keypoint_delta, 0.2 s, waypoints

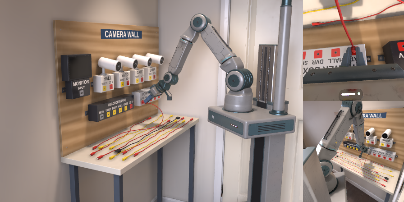R -30 381 1963, -64 67 38, -51 0 -86, 11. Base. Camera 542, 0 19 98, 100 0 0

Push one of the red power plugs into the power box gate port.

R501500499505500509495500492 B500500500
